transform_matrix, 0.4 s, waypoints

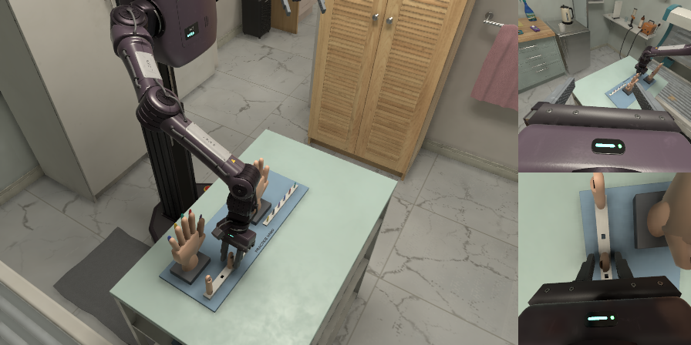R 546 -457 51, -1 -34 -94, -100 3 0, 37. L 416 217 518, 64 -65 -41, -69 -72 5, 110. Base. Camera 968 -987 1107, -36 60 -71, 86 52 0
right matrix: -0.025 -1.000 -0.006 0.546 -0.939 0.025 -0.342 -0.457 0.342 -0.003 -0.940 0.051; gripper: 0.037
left matrix: 0.327 -0.691 0.645 0.416 -0.252 -0.721 -0.645 0.217 0.911 0.048 -0.410 0.518; gripper: 0.110
base: 0.000 0.000 0.000

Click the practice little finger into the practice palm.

right matrix: -0.030 -0.999 -0.014 0.546 -0.938 0.033 -0.346 -0.457 0.346 0.002 -0.938 0.050; gripper: 0.000
left matrix: 0.326 -0.691 0.645 0.416 -0.252 -0.721 -0.645 0.217 0.911 0.047 -0.409 0.518
